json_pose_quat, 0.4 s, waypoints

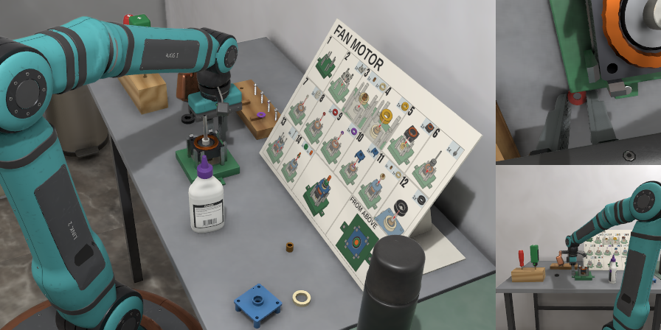R 468 133 14, 0 0 -100, -97 23 0, 19. Camera -248 -828 889, 50 60 -62, 77 -64 0
{"arm": {"position": [0.468, 0.133, 0.014], "rotation": [0.001, 0.621, -0.784, 0.001], "gripper": 0.019}}

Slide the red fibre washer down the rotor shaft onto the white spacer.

{"arm": {"position": [0.420, 0.098, 0.156], "rotation": [-0.001, 0.607, -0.795, 0.000], "gripper": 0.015}}
